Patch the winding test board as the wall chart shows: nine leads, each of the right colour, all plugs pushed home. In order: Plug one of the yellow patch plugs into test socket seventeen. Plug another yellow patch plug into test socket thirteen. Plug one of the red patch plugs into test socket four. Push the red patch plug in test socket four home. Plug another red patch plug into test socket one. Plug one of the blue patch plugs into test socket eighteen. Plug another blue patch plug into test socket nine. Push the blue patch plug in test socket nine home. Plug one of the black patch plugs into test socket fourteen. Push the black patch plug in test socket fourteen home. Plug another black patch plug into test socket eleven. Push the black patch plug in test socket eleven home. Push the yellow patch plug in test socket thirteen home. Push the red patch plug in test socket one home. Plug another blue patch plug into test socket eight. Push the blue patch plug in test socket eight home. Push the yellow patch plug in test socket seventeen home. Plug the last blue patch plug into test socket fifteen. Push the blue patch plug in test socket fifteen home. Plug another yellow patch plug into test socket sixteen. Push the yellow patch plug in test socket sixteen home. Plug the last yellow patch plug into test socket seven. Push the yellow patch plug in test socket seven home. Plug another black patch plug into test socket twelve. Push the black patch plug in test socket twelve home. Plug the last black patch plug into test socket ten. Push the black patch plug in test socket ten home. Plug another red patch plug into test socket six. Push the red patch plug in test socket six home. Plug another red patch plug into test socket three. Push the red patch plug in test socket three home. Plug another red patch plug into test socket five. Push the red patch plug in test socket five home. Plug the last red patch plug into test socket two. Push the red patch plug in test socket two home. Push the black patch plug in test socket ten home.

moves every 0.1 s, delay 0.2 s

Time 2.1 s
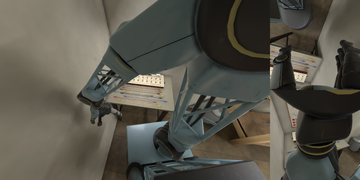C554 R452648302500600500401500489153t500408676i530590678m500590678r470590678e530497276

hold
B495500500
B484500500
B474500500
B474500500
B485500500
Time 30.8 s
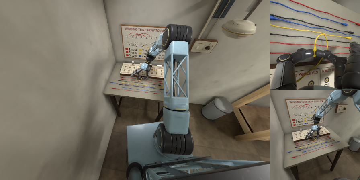C554 R518684425465584459406468514002t500485657i530621661m500510660r470617663e552549367

Ri500505496r500508493
hold
hold
R501499506
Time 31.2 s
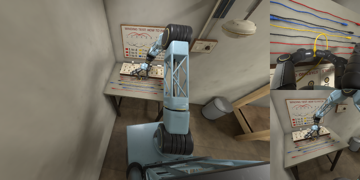C554 R518684425465584459406468514002t500485657i530625656m500510660r470626656e552549367

R502498512501501499500
R503496513502501501500
R504493509504501503500
R505492508506502503500
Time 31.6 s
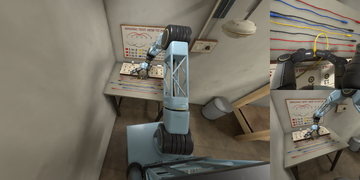C554 R519683429464584460407467514002t500485657i530627655m500510660r470626655e553550368

R505492509508503502500
R503494508511504501500
R503496506513505500500
R503497506514505500500e502478482
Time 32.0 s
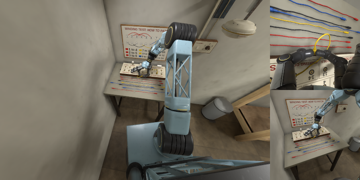C554 R520681432460588473408463514003t500485658i530627655m500511661r470626655e556545364

R502498505514505499500
R501498504514506499500
R501498503513505499500
R502497502512505498500
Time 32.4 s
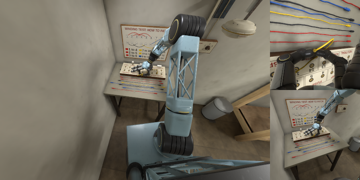C554 R521680434460592494409461514003t500485658i530627655m500511661r470626655e557536356

R501498501510504498500
R501498501506502499500
R501498500
R501492495
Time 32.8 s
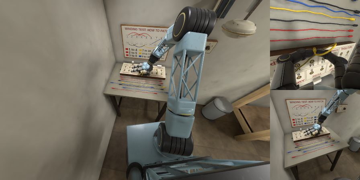C554 R521679435462592506409462514003t500485658i530627655m500511661r470626655e558531351

R501484489499499500500
R496473487497491501500
R489464489494482502500
R481461498492472502500
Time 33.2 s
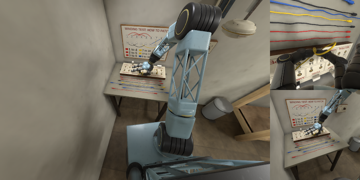C554 R520670430461592501408461506003t500485658i530627655m500511661r470626655e558527347

R475463506490465502500
R473475516490463499500
R473486524493464496500
R475495530495467491500
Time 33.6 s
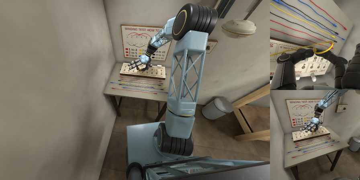C554 R511657432465590475414459471003t500485658i530627655m500511661r470626655e554532353

R481502535497473485500
R487509538499478480500
R494519534503487478500
R499527527507495479500
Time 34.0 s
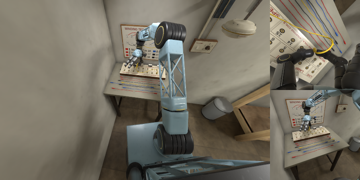C554 R504657447497592462426472439003t500485658i530627655m500511661r470626655e537552369

R502526517507499483500
R501521510506499489500
R500513504504499494500
hold
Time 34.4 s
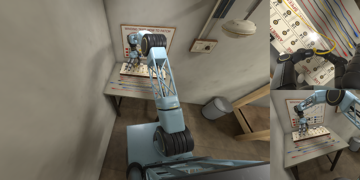C554 R505668455520593470425495434003t500485658i530627655m500511661r470627655e524562373

R500500500
hold
hold
R505502494500500502500
R510505489500500503500
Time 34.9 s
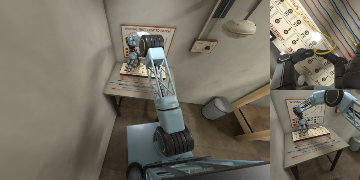C554 R505669456522593471425497434003t500485658i530627655m500511661r470627655e523562372

R510511489500500503500
R506516494
R502516497
R501512499
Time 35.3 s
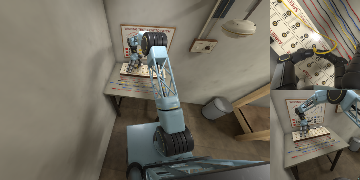C554 R508673452519594471425495434003t500485658i530627655m500511661r470627655e527559371

R500509499
R500507500
hold
hold
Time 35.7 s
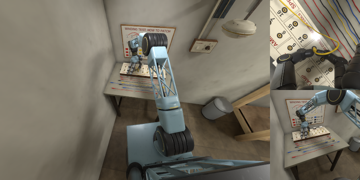C554 R509677451519594471425495434003t500485658i530627655m500511661r470627655e527560372

hold
hold
R500504500
R500507500
R500509500
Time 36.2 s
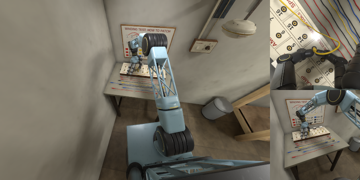C554 R508678451519594471425495434003t500485658i530627655m500511661r470627655e527560373

R500509500
R500511500
R500512499
R501510499
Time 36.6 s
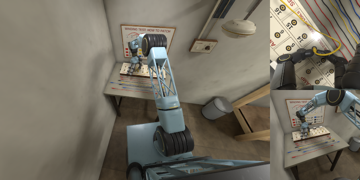C554 R508679452519594471425495434003t500485657i530627655m500511661r470627655e526562374

hold
hold
R500504499t500507496m500488493
R500503499t500500499m500499500
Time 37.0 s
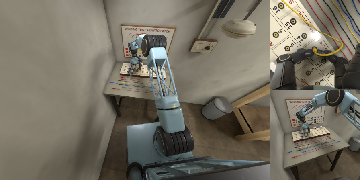C554 R508681452519594471425495434004t500485657i530627655m500511660r470627655e526562374

Rt500499500m500501500
hold
Rt500499500m500502500
R500497500t500498500m500502500
R500489502503500497500t500494500m500505500
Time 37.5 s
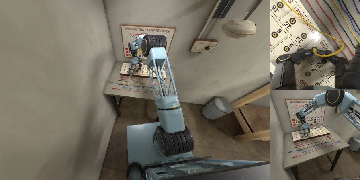C554 R508682451519594471425495434006t500483657i530627655m500512661r470627655e526562373

R500479504507500493500t500492501i500499501m500508500r500499501
R500467506510500491500t500495501
R503458509512500492500i500498502
R507447513513499495500r500499501
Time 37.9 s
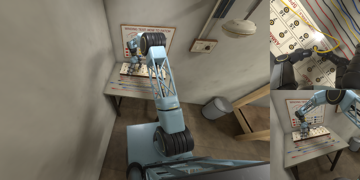C554 R509671454528594482426509434020t500477658i530626656m500520661r470626656e523556369

R511439513513500498500
R516441503512508501500
R521452488510518502500t500501500
R524474470506530504500
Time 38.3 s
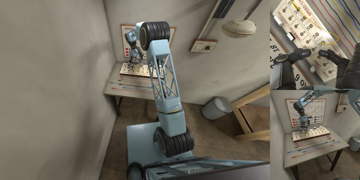C554 R515647457529596497421522443021t500477658i530625657m500521661r470625656e524539357

R525495455502539506500
R527505449501543507500e513473473
R528505447502544507500
R527504446502544506500
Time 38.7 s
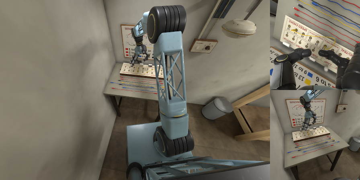C554 R524644441519598490402518490020t500477658i530625657m500521661r470625656e530525344

R528505447503544506500
R528506447504544505500
R528505446505544504500
R527505447506544503500
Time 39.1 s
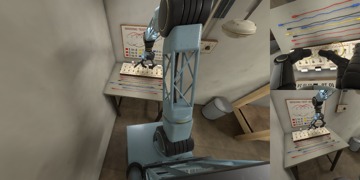C554 R537646415502599490421507561020t500478658i530625657m500521661r470625657e536513328

R527505447506544502500
R527505447506543500500
R527509448506542499500
R523525454505537498500
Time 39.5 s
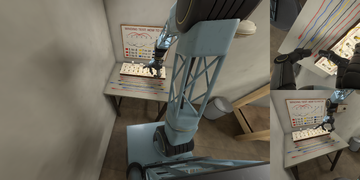C554 R549649392497600502476498597020t500478658i530625657m500521661r470625657e541503307

R519543463504530498500
R511552479502518498500
R505550491500507499500
R501539498
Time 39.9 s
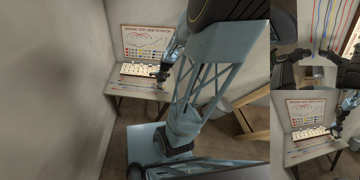C554 R555664379501600508513492599020t500478658i530625657m500521661r470625657e541502306

R500526499500500499500
R500512499
hold
hold
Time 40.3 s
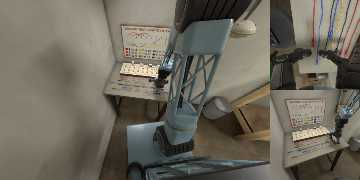C554 R556676378502600507514493599020t500478658i530625657m500521661r470625657e540507317

hold
R498510499t500501500m500498499
R497521497500501500500i500499501m500497499r500499501
R497530497t500503499i500495504m500494498r500495505
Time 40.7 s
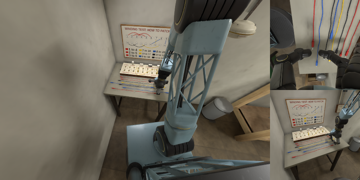C554 R556678378502600507514492599020t500478658i530625657m500520660r470625657e540507318

R497532497500501501500t500501500i500501500m500499500r500499500
R498528497r500501499
R499521498501501500500
R499511499
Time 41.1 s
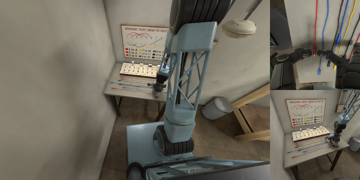C554 R554691376501600507516493598015t500479658i530623658m500517660r470623658e542514330

hold
Rt500497503i500499501m500499500r500499501
R500507501500500500500t500499502i500495504m500496499r500494505
Rt500501502i500493506m500493498r500493506
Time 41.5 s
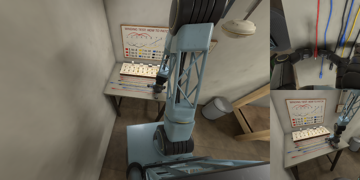C554 R555692376502600507516493598014t500481654i530624657m500518658r470625657e542514332

Ri500492506m500493498r500493506
Rt500502502i500492506r500493506
Rt500506501i500492506m500490496
R500505502t500510498i500492505m500484491r500493506
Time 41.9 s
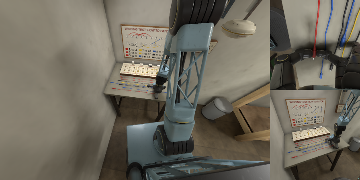C554 R555692376502600507516492598007t500482653i530615665m500512657r470624658e542514332

Rt500510498i500492505r500493506
Rt500512497i500492505m500483491r500492506
Ri500492505
Ri500492505m500482490r500492506
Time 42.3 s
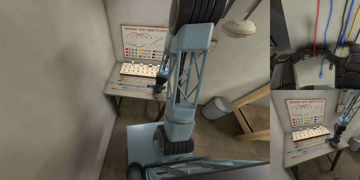C554 R555692376502600508517491598004t500484654i530609668m500510657r470622659e542514331

Rt500512496i500492505r500492506
hold
R500499501i500492505r500492506
R500489501497499501500
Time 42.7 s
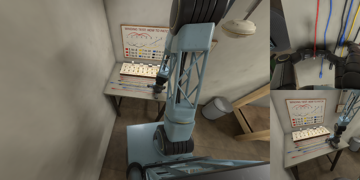C554 R555692376502600509517491598003t500485654i530607670m500511658r470620661e543514331

R499473501495493501500i500492504m500481487r500492506
R498458503493484501500t500511494m500480487r500492505e493482468
R493461509495476503500i500497501r500492505e503486474
R486474519498471507500i500497501r500492505
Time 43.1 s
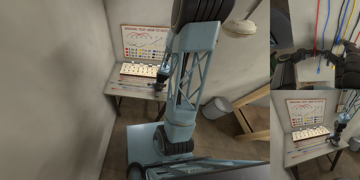C554 R554678377500600503501497600003t500485656i530597675m500511659r470609669e541509322

R482485526499468509500r500492505
R479491530499467511500r500492504
R476494532499465513500r500493503
R475495534498463515500
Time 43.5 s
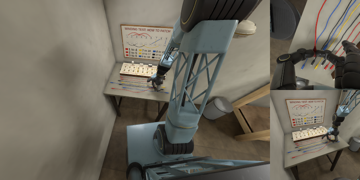C554 R546673387488599499460496592003t500485656i530595676m500511659r470601674e549509322

R474496535497462516500r500496502
R474500535498462518500
R476504533498464519500e526535544
R479507532497467519500e512540547
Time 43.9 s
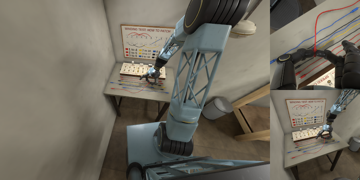C554 R533672402468593481416482551003t500485656i530595676m500511659r470595676e559518337

R480510532496468518500e493544550
R485515532496475513500e484544547
R493521532497486505500e487541538
R500522528498494499500e492533528
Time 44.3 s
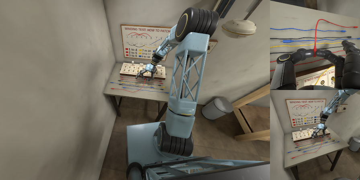C554 R526676414461584462408465518003t500485656i530595676m500511659r470594677e559537357

R502519522499499497500e494524519
R501512514
R501505506501500499500t500513494m500479487
R501501502
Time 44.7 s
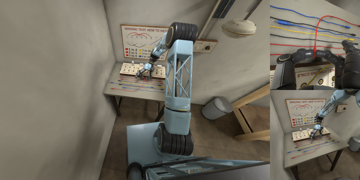C554 R527684424464584458407467514003t500485656i530595676m500511659r470594677e556548366

hold
hold
Rt500513493m500477486
Ri500510495r500512494
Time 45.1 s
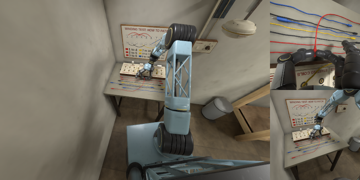C554 R527684424465584459406468514002t500486657i530595676m500511660r470594677e556548366

Rt500513492i500514493r500514493
Ri500514492r500514492
Ri500513491r500513491
Ri500513491r500513491
Ri500513491r500513490
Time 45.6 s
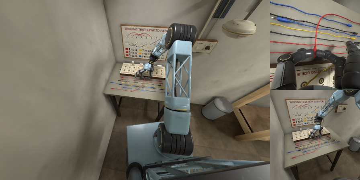C554 R527684424465584459406468514002t500486657i530608669m500511660r470608669e556548366

Ri500509493r500510492
Ri500507494r500508493
hold
hold
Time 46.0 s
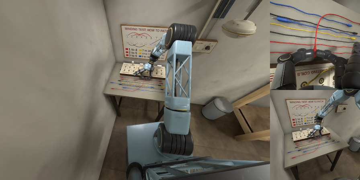C554 R527684424465584459406468514002t500486657i530623659m500511660r470623658e556548366

R501499506
R502498511501501499500
R503496511502501501500
R504493509504501503500
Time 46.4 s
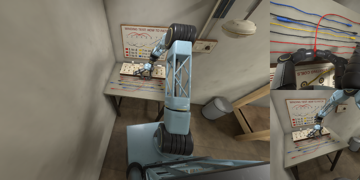C554 R527684426465584459406468514002t500486657i530627655m500511660r470626655e556549367

R505492509506502503500
R505492510508503502500
R504494508511504501500
R503496506513505500500
